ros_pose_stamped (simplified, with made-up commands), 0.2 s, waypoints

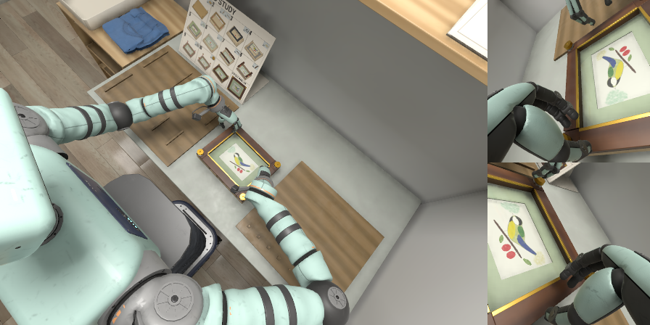R 439 -161 74, 0 -1 -100, 93 37 0, 36, tips 13 15 105, 20 64 106, 5 63 105. L 513 66 77, 0 1 -100, -45 89 1, 28, tips 14 -19 104, 20 -60 105, 5 -59 105. Base. Camera 183 -228 871, 31 18 -93, 68 -73 8
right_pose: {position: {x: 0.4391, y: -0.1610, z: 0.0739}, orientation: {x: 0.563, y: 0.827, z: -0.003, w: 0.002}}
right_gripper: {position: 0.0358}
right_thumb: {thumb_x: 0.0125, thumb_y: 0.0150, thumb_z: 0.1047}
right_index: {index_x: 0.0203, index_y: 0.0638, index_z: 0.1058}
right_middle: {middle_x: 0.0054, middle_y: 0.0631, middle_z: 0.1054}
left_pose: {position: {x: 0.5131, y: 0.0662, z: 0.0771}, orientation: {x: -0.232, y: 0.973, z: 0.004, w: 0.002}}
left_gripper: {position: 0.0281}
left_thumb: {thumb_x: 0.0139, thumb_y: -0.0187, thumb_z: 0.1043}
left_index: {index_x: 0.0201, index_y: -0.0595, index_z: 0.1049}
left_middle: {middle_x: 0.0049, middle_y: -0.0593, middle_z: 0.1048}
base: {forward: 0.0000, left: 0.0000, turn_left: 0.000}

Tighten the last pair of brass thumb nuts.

right_pose: {position: {x: 0.4250, y: -0.1606, z: 0.0746}, orientation: {x: 0.434, y: 0.901, z: -0.002, w: -0.002}}
right_gripper: {position: 0.0263}
right_thumb: {thumb_x: 0.0131, thumb_y: 0.0234, thumb_z: 0.1037}
right_index: {index_x: 0.0197, index_y: 0.0587, index_z: 0.1052}
right_middle: {middle_x: 0.0054, middle_y: 0.0579, middle_z: 0.1049}
left_pose: {position: {x: 0.4889, y: 0.0676, z: 0.0769}, orientation: {x: -0.369, y: 0.929, z: 0.000, w: -0.001}}
left_gripper: {position: 0.0282}
left_thumb: {thumb_x: 0.0124, thumb_y: -0.0191, thumb_z: 0.1042}
left_index: {index_x: 0.0201, index_y: -0.0597, index_z: 0.1049}
left_middle: {middle_x: 0.0049, middle_y: -0.0586, middle_z: 0.1049}
base: {forward: 0.0000, left: -0.0001, turn_left: 0.000}
